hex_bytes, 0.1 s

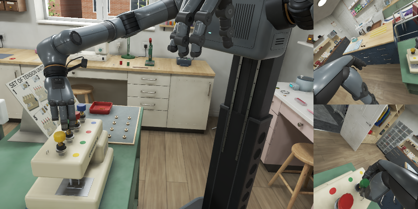R -244 346 627, -1 100 0, 40 0 -91, 22, tips 17 28 123, 25 68 125, 6 66 124, -13 40 64. L 83 56 392, 0 100 0, 78 0 62, 96, tips 17 13 122, 29 -106 123, 6 -107 125, -18 -107 121. Camera 597, 2 40 92, 100 -6 0

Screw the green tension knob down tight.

80B8048027FF809A10ED280580E8027FB7EC7FD8007E77F78008007F1800800800800800800000800800800800800800800800800800800800
